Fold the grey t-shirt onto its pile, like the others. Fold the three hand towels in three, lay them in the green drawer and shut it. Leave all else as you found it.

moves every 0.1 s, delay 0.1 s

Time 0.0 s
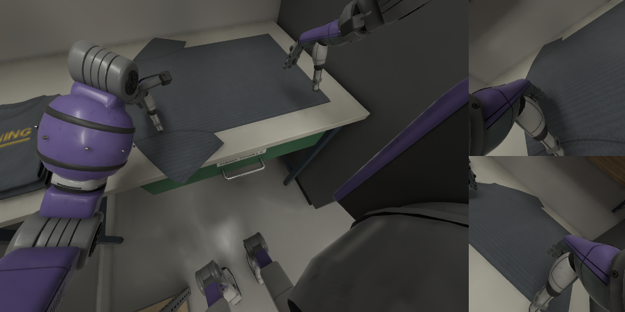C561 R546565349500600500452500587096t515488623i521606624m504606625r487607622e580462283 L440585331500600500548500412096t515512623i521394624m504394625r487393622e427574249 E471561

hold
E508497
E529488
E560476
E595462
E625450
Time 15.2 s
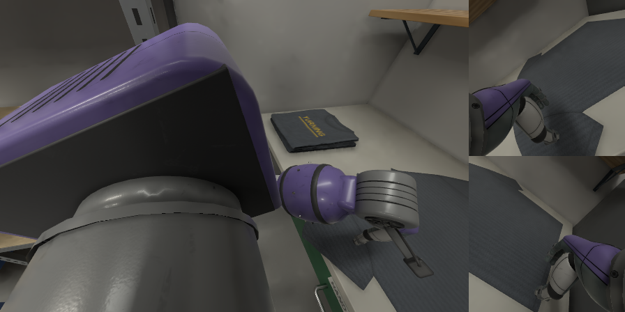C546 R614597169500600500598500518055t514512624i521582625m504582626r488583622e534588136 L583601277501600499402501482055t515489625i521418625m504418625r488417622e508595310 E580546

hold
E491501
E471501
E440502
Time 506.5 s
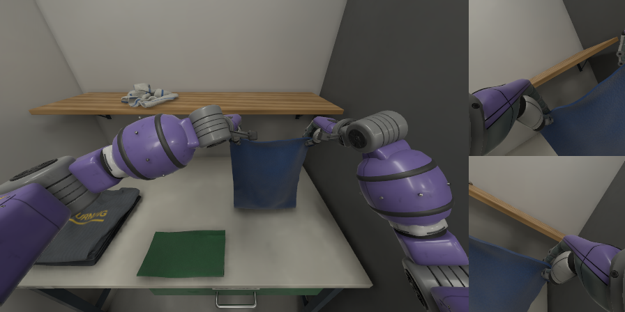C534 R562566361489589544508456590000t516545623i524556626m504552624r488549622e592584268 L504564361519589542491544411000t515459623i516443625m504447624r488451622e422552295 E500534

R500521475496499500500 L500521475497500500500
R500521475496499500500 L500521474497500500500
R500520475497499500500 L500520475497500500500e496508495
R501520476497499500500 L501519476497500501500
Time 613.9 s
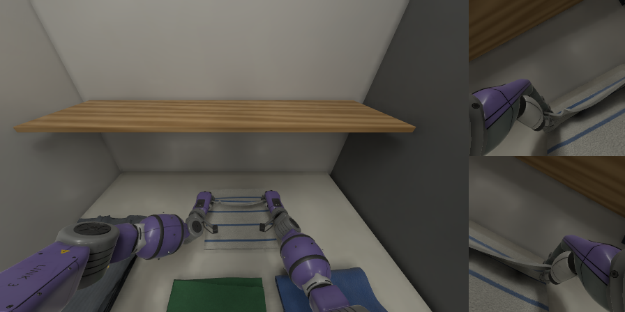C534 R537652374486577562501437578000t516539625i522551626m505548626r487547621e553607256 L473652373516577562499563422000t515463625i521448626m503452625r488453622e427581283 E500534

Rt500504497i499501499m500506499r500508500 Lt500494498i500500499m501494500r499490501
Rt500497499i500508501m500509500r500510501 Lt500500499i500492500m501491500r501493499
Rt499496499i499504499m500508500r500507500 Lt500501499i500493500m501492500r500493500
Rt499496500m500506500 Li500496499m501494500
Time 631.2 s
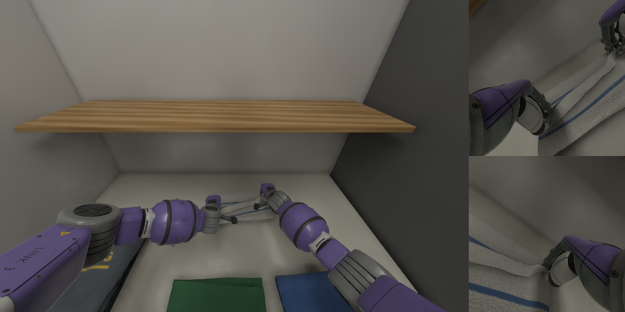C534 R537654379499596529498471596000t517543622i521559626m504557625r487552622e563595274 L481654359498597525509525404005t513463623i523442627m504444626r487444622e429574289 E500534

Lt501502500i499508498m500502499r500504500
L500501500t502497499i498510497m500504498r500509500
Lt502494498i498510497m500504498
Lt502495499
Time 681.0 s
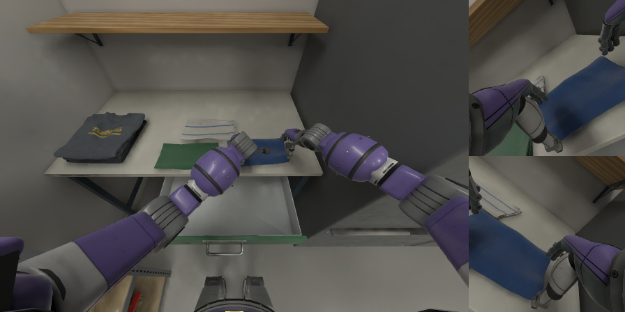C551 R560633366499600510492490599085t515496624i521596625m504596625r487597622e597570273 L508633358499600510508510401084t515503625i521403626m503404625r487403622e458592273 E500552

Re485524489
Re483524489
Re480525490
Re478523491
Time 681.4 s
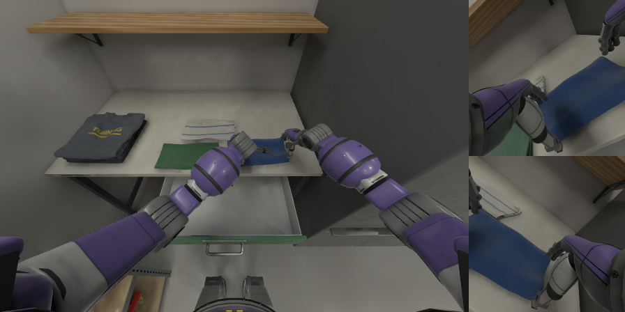C551 R560633366499600510492490599085t515496624i521596625m504596625r487597622e591579268 L508633358499600510508510401084t515503625i521403626m503404625r487403622e458592273 E500552

Re476521492
Re483514495
hold
hold
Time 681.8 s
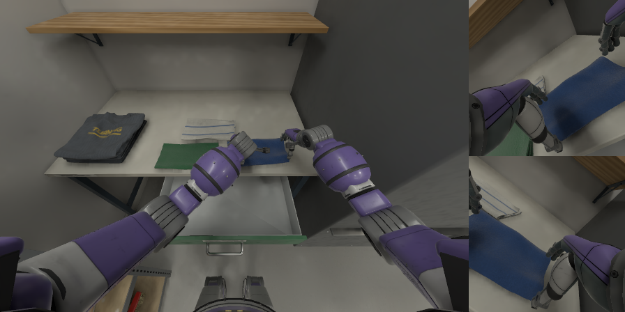C551 R560633366499600510492490599085t515496624i521596625m504596625r487597622e583588265 L508633358499599510508510401084t515503625i521403626m503404625r487403622e459592273 E500552

hold
hold
R497515500499500500500 L500516500499500500500
R493529501497500500500 L499530499497500500500
R492534501496500500500 L500535499496500499500e501498502
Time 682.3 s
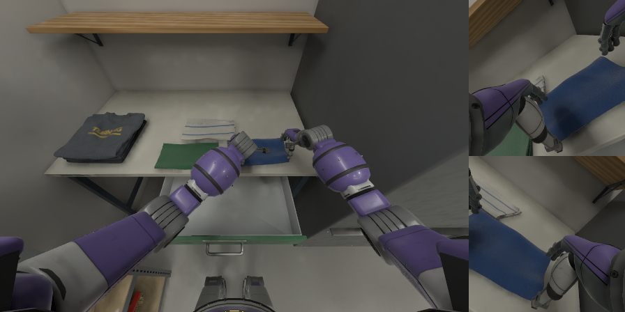C551 R559635366499600510492490599085t515496624i521596625m504596625r487597622e582588266 L507635358499600510508510401084t515503625i521403626m503404625r487403622e459592273 E500552

R495527502497500499500 L500529500497501499500e498495507
R498524500 L499524500e499496506
R499519499 L499519499499500500500
R500510499 L500509500
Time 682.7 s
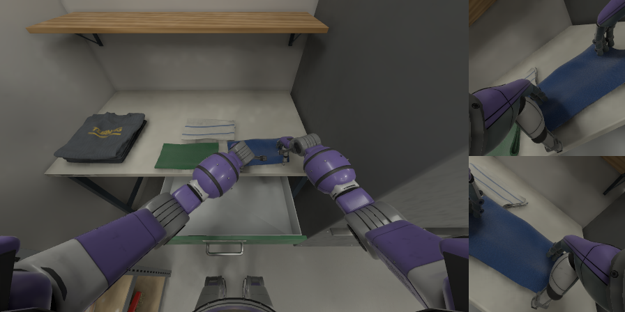C551 R557647366500600505492495600085t515496624i521596625m504596625r487597622e577589268 L507648357499600505507505400084t515503625i521403626m503404625r487403622e459591274 E500552

hold
hold
Lm501499500
L500501500
hold
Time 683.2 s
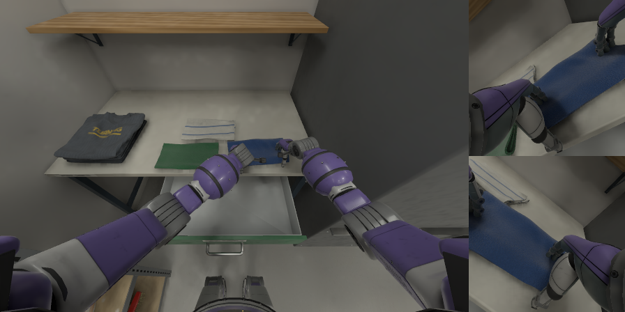C551 R557650366500600505492495600085t515496624i521597625m504597625r487597622e576590268 L507650358500600505507505400084t515503625i521403626m504403625r487403622e460591274 E500552

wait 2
Rm500501500
hold
Li500500499
hold
Rm499500500
R500501500 L500501500
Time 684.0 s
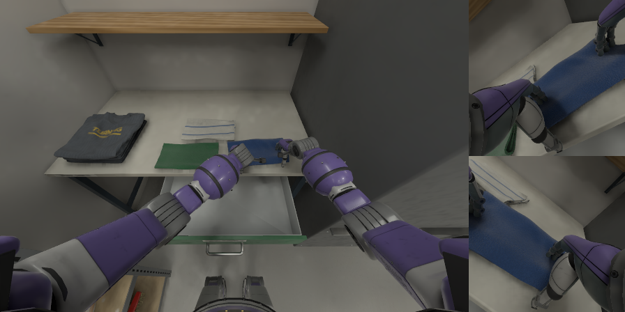C551 R557650366500600505492495600086t515496624i521597625m504597625r487597622e576590268 L507650358500600505507505400085t515503625i521403625m504403625r487403622e460591274 E500552

R500502500 L500502500
Li500500501
hold
hold
hold
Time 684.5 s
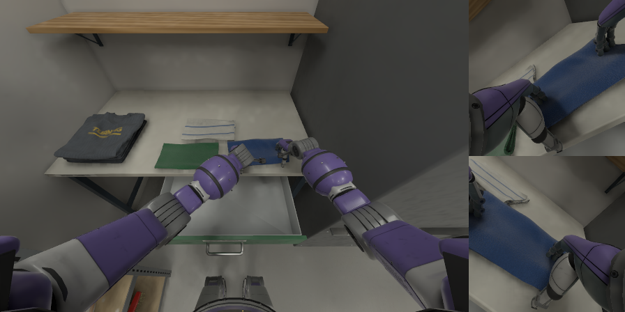C551 R557650366500600505492495600086t515496624i521597625m503597625r487597622e576590268 L507650358500600505507505400085t515503625i521403625m504403625r487403622e460591274 E500552

Rm501500500 L500501500
L500502500e498498503
Le497498504
L500502501m499500500
hold
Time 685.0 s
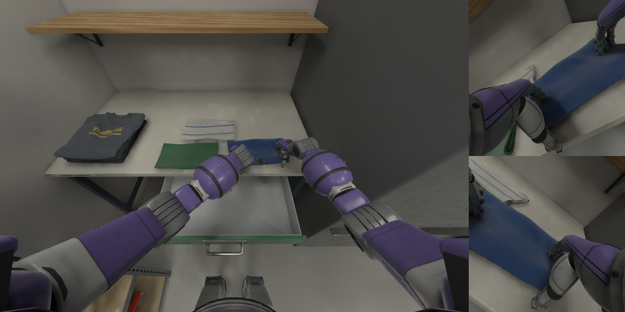C551 R557650366500600505492495600086t515496624i521597625m504597625r487597622e576590268 L507651358499600505508505400085t515503625i521403626m504403625r487403622e459591275 E500552

hold
R500501500 L500502500r501500500
R500502500 L500503500
hold
Lm501500501
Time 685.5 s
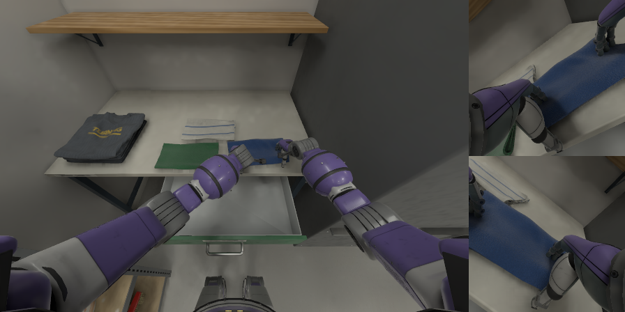C551 R557651366500600505492495600086t515496624i521597625m504597625r487597622e576590268 L507651358500600506507506400085t515503625i521403626m503403625r488403622e459591275 E500552

Lr500500499
Ri499500500 Li500500499
R500501499 L499502499
R499501493m500499500 L499502494499501500500
R498501486500501500500i500499500 L498501489m501500500r500500501
R497500481500502500500m500498501 L497502486501501500500
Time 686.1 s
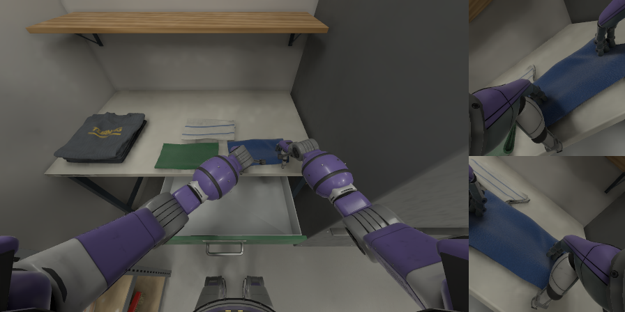C551 R557651364500600505492495600086t515496624i520598625m504598625r487597622e576590267 L507651356500600506507506400086t515503625i521402624m504402626r488403621e459591274 E500552

R497500480 L496503485504501500500i500502501
R498501480499501500500 L497506484509502501500
R498501480500502500500 L497509484514502501500m500502500r499500500
R498503480504502500500 L497510483517501501500
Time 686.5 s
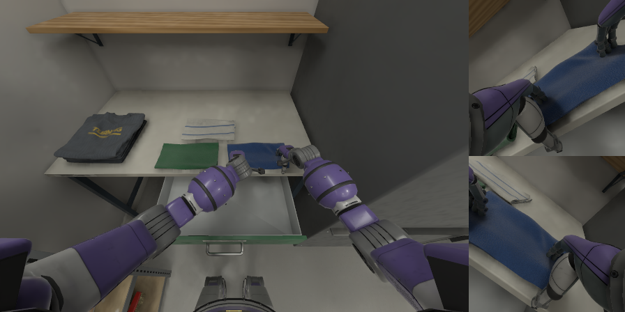C551 R556651356500600506495494600086t515496624i521597625m504597626r487597622e578593259 L506652351499599515505515401086t515503625i521402625m505402626r488402622e454595268 E500552

R497505480509501501500i500499501 L497510484517501500500i500502501
R498507482511501501500 L498508487514501500500m499502500
R498507485512501501500 L498507490511501500500r500501500
R498506488512501500500 L499506492509501500500i499503500m499502499
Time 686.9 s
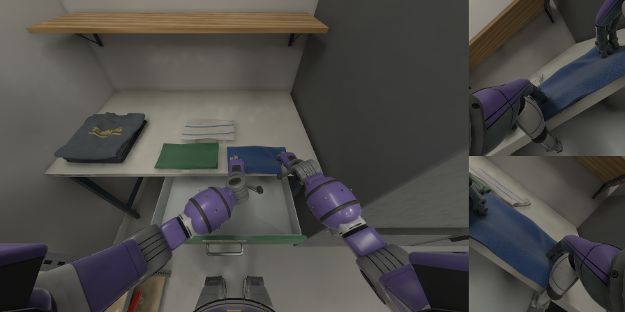C551 R555652349499598518497482598086t515496624i521597626m504597626r487597622e579597248 L505655346499593536503536407085t515503625i521403626m504403625r487402622e450600259 E500552

R498507490512501500500 L499506493508501500500
R499507490512501500500i501499500m500498499 L498506493508501500500
R499507490512500500500 L498506493509501501500i500502500
R499507490513500500500 L498506493509500501500
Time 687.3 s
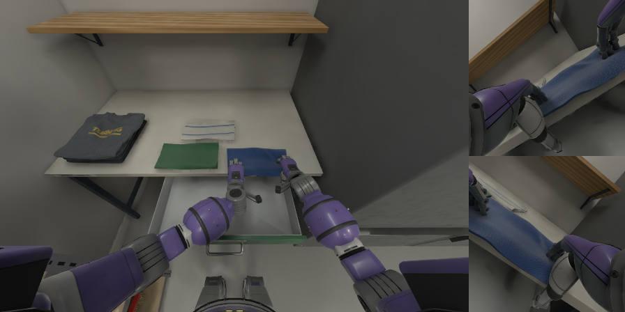C551 R554654346500594535498465594086t515496624i521597626m504597625r487597622e575601237 L504656344499588547502547412085t515503625i520403625m503403624r487403622e449602254 E500552

R498507490513501501500 L499505493509500500500m501502501
R498507490513501501500 L498505493509501500500
R498507491513501500500i500499499 L498506493509501500500
R499507491513501499500 L498506494509501500500m500501501
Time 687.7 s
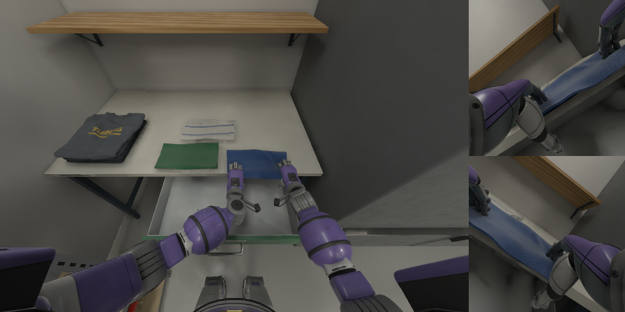C551 R554656343499586551499449586086t515496624i522597626m504597625r487597622e566604228 L504658342499581559501559419084t515503625i521404625m504404625r487403622e449603251 E500552

R498507491512501500500 L498506494509500500500i501501501
R498507491512501500500m499499501 L498506494509500500500
R499507492513501500500 L499505495508501500500
R498507492513501500500i499499501 L499505495508501500500m500502500
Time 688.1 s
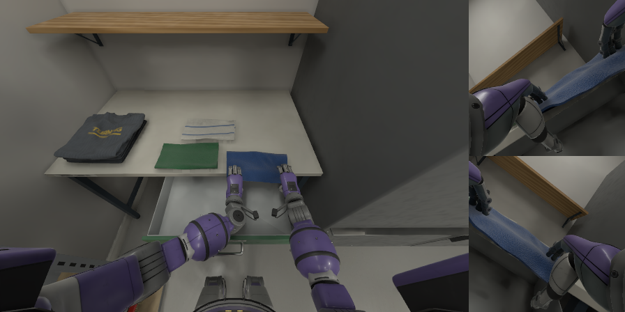C551 R553658340500576565500435576086t515496624i521597625m504597625r487597622e553606224 L503659340500573569500569427085t515503625i521402626m504403626r487402622e450603251 E500552

R498506493512501500500e487500505 L499505495508501500500
R499504496e495500504
R501502499503500500500m501498500 L500502498502500500500i499503500
R500501500i500498500
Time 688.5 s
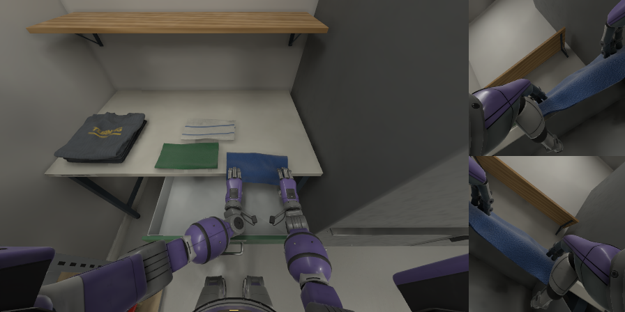C551 R553660338500566575500425566086t515496624i521597625m503597626r487597622e547606225 L503660339500566575500575434085t515503625i522403626m504403626r487402622e453603251 E500552

hold
L500501500m500502499r501501500
Ri500498501
hold
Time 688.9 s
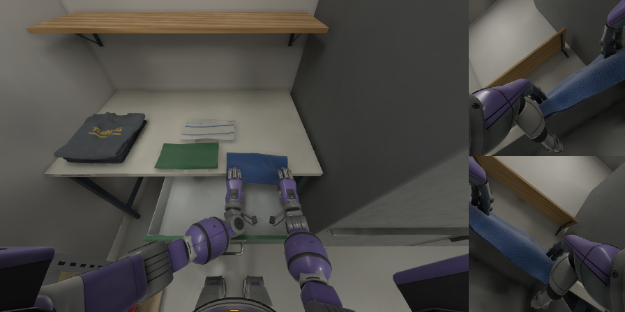C551 R553660338500566575500425566086t515496624i521597625m504597625r487597622e547606225 L503660338500566575500575434084t515503625i521404625m504403625r488403622e453603251 E500552

hold
hold
hold
Lm500501501
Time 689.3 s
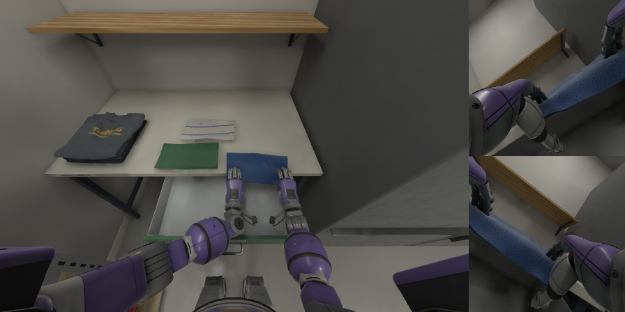C551 R553660338500566575500425566085t515496624i521596626m504597625r487597622e547606225 L503660338500566575500575434084t515503625i521404625m504403625r488403622e453603251 E500552

Lr499500500
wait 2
R500499502t500503500i500498500m500496500r500498500 L500500501t500497500i500503500m500503500r500503500
R500498503t501505501i500499500m500499500r500495500 L500499502t500495501m500502500r500506500
R500498503t501515501i500494501m500496500 L500498503t500499500i500502500r500502500
